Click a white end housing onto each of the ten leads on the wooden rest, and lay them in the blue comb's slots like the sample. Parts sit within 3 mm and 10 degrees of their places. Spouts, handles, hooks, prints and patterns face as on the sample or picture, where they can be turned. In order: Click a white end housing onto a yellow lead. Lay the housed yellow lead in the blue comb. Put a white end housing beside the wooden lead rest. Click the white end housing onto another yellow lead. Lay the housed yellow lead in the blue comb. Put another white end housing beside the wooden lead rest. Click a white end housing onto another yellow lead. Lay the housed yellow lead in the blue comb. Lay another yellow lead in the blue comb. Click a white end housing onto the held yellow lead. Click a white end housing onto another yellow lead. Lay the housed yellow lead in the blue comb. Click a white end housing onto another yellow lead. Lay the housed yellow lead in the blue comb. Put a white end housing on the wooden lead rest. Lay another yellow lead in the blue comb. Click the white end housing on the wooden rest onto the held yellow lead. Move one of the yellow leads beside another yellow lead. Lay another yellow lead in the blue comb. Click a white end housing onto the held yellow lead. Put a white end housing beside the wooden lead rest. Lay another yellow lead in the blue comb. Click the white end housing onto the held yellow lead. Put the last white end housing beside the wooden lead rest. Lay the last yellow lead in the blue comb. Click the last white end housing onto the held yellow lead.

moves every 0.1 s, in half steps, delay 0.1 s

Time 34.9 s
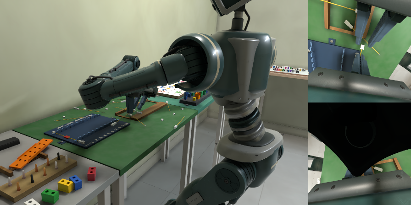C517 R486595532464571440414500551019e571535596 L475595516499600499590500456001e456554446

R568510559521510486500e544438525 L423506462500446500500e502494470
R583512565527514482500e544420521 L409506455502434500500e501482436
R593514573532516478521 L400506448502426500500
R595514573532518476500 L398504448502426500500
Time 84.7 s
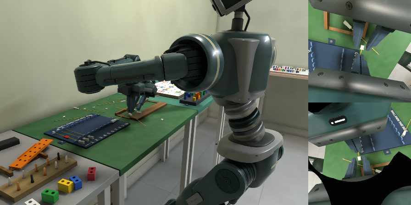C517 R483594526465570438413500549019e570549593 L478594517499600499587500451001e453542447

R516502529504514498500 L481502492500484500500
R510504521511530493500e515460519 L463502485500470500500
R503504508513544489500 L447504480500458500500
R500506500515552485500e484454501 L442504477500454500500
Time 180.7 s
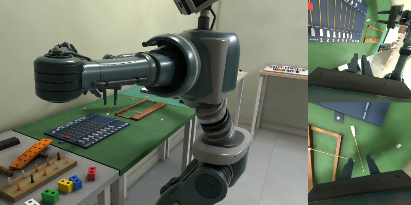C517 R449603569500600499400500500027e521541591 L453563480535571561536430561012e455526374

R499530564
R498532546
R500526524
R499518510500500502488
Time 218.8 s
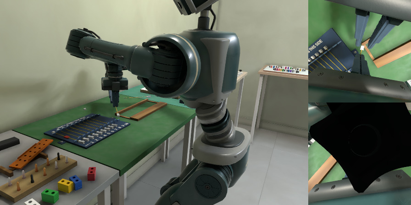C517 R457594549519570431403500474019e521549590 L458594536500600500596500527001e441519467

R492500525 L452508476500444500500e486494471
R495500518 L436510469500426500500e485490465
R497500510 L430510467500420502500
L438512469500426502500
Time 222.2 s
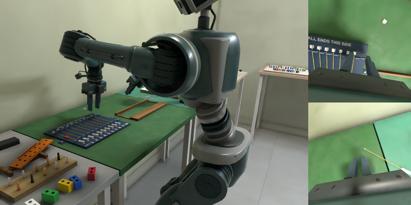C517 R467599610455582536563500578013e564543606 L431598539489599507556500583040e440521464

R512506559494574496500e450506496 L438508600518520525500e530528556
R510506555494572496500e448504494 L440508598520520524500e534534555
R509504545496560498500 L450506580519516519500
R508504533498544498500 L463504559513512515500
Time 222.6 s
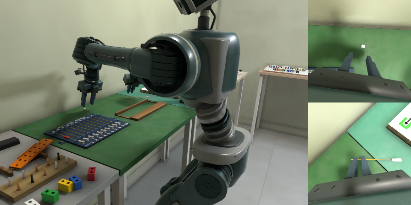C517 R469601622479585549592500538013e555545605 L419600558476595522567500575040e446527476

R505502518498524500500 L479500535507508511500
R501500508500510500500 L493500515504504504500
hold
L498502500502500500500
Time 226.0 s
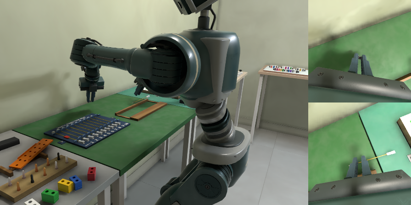C517 R481600609468589533573501568013e571540606 L427596561490593536596500527010e442528469

R515502513477574484500 L550508496500570500500
R515504513475578486500 L552506496500570500500
R515504513475580490500 L552506496500572500500
R515504515472578494500e476500498 L552508496500572500500
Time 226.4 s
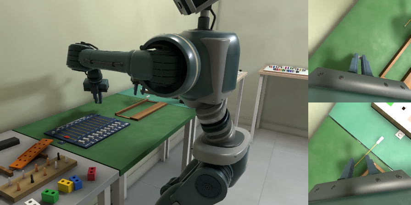C517 R483601611492595529597501526040e561543606 L437598560507593537598500483010e441532467

R517504515472578498500 L552508496500572500500
R517504515472578504500 L552506496500572500500
R513504511475572506500 L548506496500566500500
R511502511479560506500 L540506497500556500500e516506525
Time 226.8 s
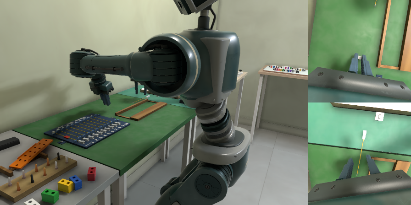C517 R487602614503600509595500469040e561543606 L448599559524593529577500436010e443537470

R509502509485544507500 L528504498500542502500e514502523
R506502506492524505500 L514502499500522502500e507502511
R502500502498510502500 L506500498500508500500
hold
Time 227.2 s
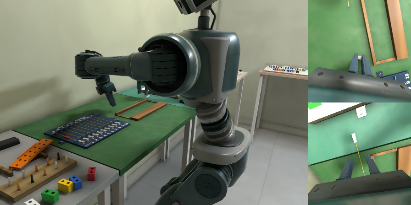C517 R488602616500600500583500444040e563544606 L453600558530593522558500419010e445537473

L500498500
hold
hold
hold
R496500496 L500504500
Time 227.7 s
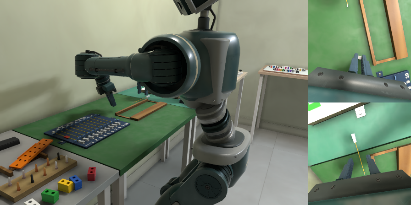C517 R488602616500600500583500444040e563543606 L453600558531593522558500419010e445537473

R491502487500500500473 L500508500
R480508470500498500500 L500516500
R471516456 L500524500500502500500
R466526449502498498500 L500530500
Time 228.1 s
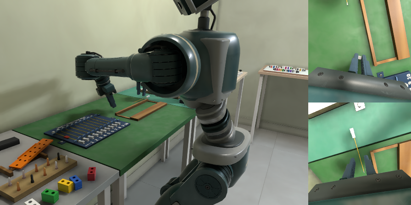C517 R485603610500600500583500445019e560545605 L453603558531593522558500418010e446539473

R467534453502498498500 L500530500
R478532468 L500522500
R491524485 L500512500500500500510
R498514496 L500506500500500500507
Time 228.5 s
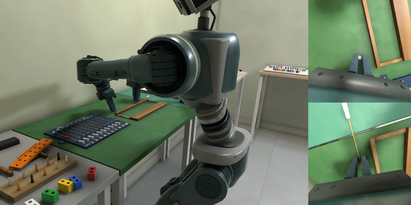C517 R480610603501600501584500446013e554548604 L453607559531593522558501418017e446542474

hold
hold
R498504500500498500488
hold
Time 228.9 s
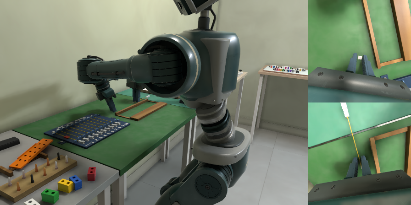C517 R480610603501600501584500446007e554548604 L453607559531593522557501418017e446542474

R498504500500500500500
R500504500
L502504498498500500500
L502502498
L502496498
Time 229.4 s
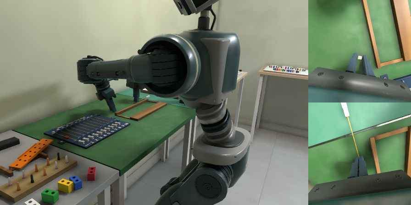C517 R480610603501600501584500446001e554548604 L453607559531593522558500418017e447542474

L502484498
L500476500500502502500
L498482502495510508500
L498494502491522513500
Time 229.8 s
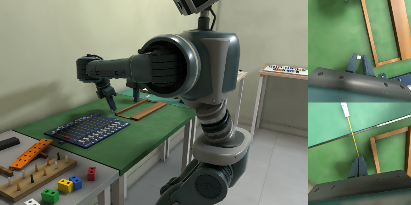C517 R480610603501600501584500446001e554548604 L453604558530593521556500417018e446539475

L500498502486536523500e531474540
L498498500485548533500
L498498500487554541500
L498500500489556543500
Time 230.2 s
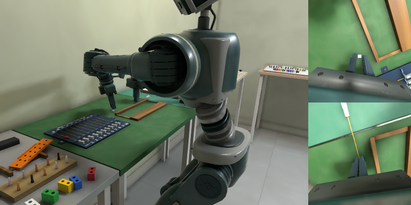C517 R480610603501600501584500446001e554548604 L453603558515599505531500405018e453534483

L498500500495558544500
L498500500499558542500e505466508
L498500500503558542500
L498498500507558543500
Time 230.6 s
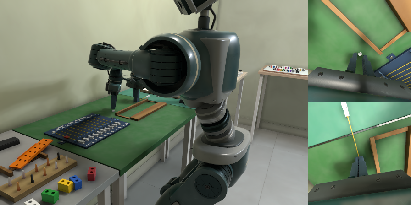C517 R480610603501600501584500446001e554548604 L452603558480598503484500401018e455528486

L500500500513558541500
L498500500517556537500
L498500498521558536500
L498500498525558534500e480468472
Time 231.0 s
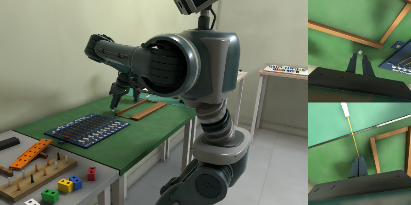C517 R480610603501600501584500446001e554548604 L452603558460588524449500414018e451521481

L500500500526552530500
L502500500524546524500
L502504500519534515500
L502508500512520507500
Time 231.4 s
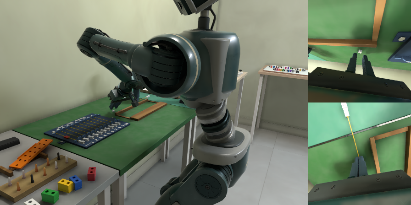C517 R480610603501600501584500446001e554548604 L452603558457571556420500440018e447519475

L500514502506508502500
L500520500
L500518500
L500512500500500500482
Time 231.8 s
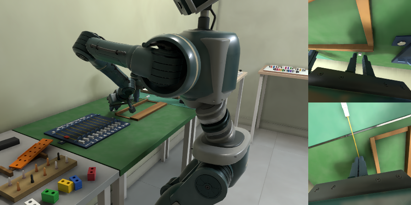C517 R480610603501600501584500446001e554548604 L452606558459569559418500443018e446522474

hold
hold
L502508504
hold
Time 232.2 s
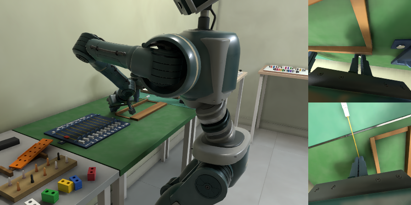C517 R480610603501600501584500446001e554548604 L452606558458569559418500443008e446522474

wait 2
L500506502
L500502502
L500484502
L500464502
L498446500498496500500
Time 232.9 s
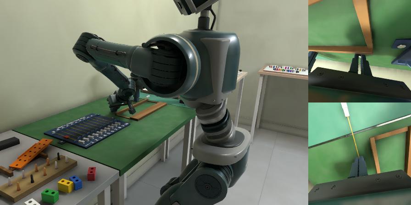C517 R480610603501600501584500446001e554548604 L452604558459569559418500443008e446520474

L500444500496492500500
L500458502494476496500
L502480502491458491500
L502494502487438487500
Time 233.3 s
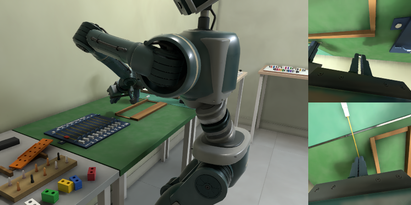C517 R480610603501600501584500446001e554548604 L452594558452573549429500430008e449513476

L504498502485424481500
L506500500488416477500
L506500500492414475500
L506500500496416476500e541536543
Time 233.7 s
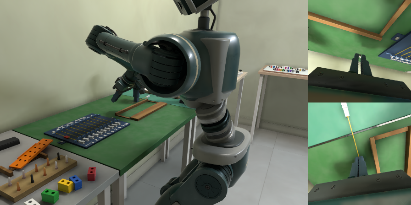C517 R480610603501600501584500446001e554548604 L453594558447583516472501404008e458519487

L506500500498416474500
L506500500504416474500
L506500500508414475500e525528518
L504500500514416477500
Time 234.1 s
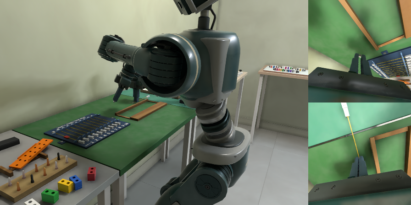C517 R480610603501600501584500446001e554548604 L455594558467593485541500409008e464526494

L504500500516422479500
L502502498509452487500
L500502500502482496500
hold
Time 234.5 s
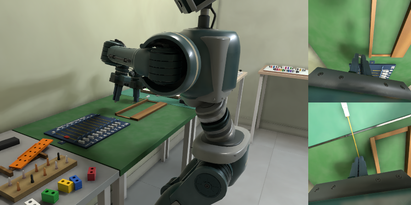C517 R480610603501600501584500446001e554548603 L456594558483597482572500430008e464529494

hold
L500500500511466493500
L504500500519432487500e470496476
L506500498525416486500
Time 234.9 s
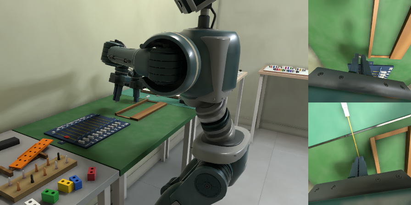C517 R480610603501600501584500446001e554548604 L456594558491599486586501450008e462529491

L508500499523416490500
L506500500516414495500
L506502500508414499500e487498489
L506502500494414498500
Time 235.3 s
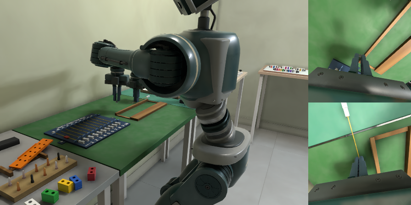C517 R480610603501600501584500446001e554548604 L458594558500600496600500509008e455529486

L506500498484414495500
L508502499479414490500
L506500500479416486500
L506500500479416482500
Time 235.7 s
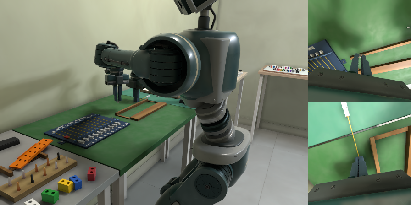C517 R480610603501600501584500446001e554548604 L459594557510599487580499560008e462532491

L506500498483414481500
R500496500 L508502499488416477500e488512493
R500482500 L506502498492414473500e460510471
R500452500 L506502498496414474500
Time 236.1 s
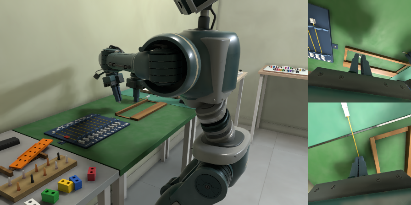C517 R480609603501600501584500446001e554548604 L461594557537592492523500597008e461535490

R500432498 L508500499498414472500
R495438488500498500500 L508500499504414472500
R488458473 L508500499508414473500e424522396
R478482442498496500500 L508500499512414473500e434518391
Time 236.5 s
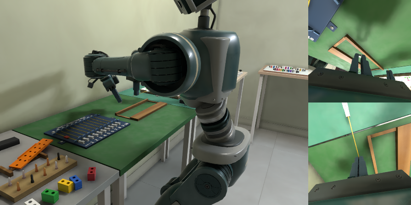C517 R479597600500600501584500446001e553544604 L462594557551583522461499592008e445540472

R468498419498494500500 L508500499514418475500e450516396
R465506411 L510500501515426481500e463506409
R466508415500496500500e453506486 L512500503515436485500
R471506432e461504487 L517496515513458489500
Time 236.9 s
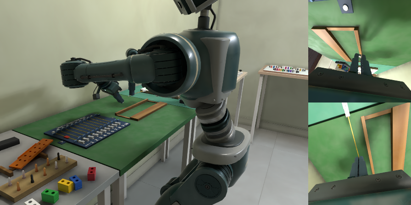C517 R472597583500600501586500449001e544546602 L464594557540572556419500559008e436541453

R476502448498498502500 L516496523508478495500
R484502469 L514500523502492498500
R489500483 L509502515
L504500506
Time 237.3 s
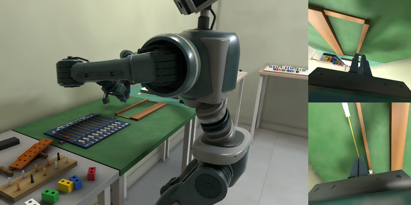C517 R468597575500600500587500450001e539547600 L466594561536569562413500550008e437540455

R498500498
hold
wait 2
L496502502
L492508505
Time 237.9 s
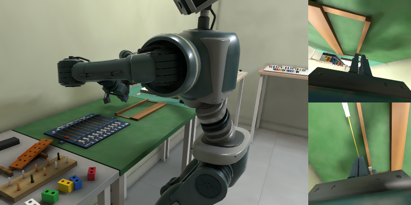C517 R468597575500600500587500450001e539547600 L466594562536570562414500550008e437540455

L485518509
L479528512
L475534514
L479540512
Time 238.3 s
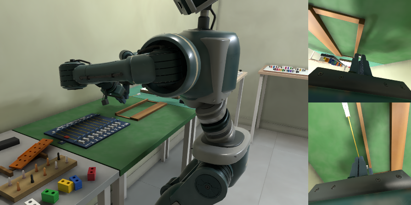C517 R468597575500600500587500450001e539547600 L462599564536569562414500550008e438545457

L489538507
L496532502
L498520500
L500512500500500500510
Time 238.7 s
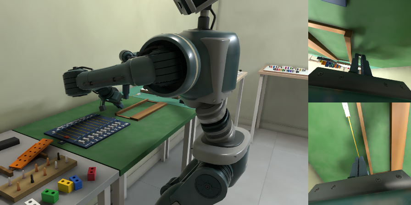C517 R468597575500600500587500450001e539547600 L461606565536569562414500550008e440550458

hold
hold
hold
hold
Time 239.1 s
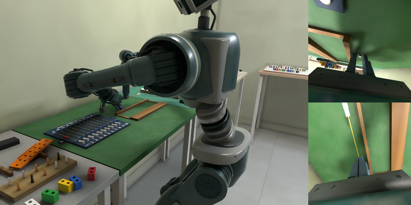C517 R468597575500600500587500450001e539547600 L461606565536569562414500550018e440550458

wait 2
L498500502
L500498502
L502494504
L506492506
L504494506
